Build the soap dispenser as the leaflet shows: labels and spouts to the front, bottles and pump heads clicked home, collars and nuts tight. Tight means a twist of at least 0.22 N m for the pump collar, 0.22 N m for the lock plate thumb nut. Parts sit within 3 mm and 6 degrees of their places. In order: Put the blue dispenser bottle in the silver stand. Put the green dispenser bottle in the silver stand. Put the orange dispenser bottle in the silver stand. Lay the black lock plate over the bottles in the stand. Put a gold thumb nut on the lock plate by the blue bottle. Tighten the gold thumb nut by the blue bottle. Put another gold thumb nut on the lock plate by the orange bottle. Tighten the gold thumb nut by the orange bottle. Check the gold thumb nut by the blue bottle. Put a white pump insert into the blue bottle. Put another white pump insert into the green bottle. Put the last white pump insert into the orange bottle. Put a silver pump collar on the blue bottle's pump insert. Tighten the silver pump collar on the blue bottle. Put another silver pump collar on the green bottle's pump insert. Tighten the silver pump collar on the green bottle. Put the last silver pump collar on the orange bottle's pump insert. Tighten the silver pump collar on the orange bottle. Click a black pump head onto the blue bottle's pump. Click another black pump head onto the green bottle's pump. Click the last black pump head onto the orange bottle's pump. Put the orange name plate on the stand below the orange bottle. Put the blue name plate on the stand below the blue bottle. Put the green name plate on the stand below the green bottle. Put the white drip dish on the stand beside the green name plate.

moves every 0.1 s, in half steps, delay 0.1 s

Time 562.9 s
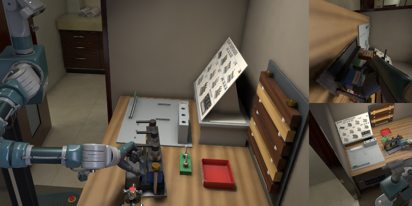C528 R494667443576565504494500600030t515515624i515576625m506544567r490541560l478541554e380622409

hold
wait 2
R497496503
hold
hold
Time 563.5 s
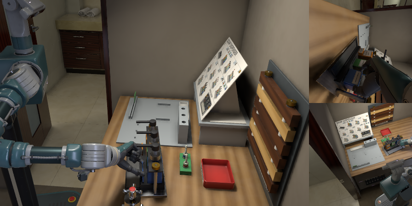C528 R494667443576564504494500600030t515515624i515576625m506544567r490541560l478541554e380622409

hold
R500500504491498499500
R499500509482498498500
R499504509487498499500
R498508505494500500500
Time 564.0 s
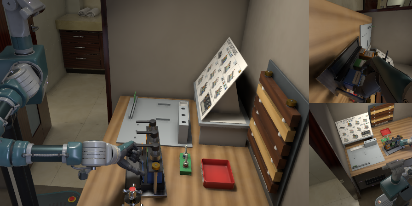C528 R494667443577564501493506600030t515515624i515576625m506544567r490541560l478541554e380621409

R498506501
hold
hold
hold
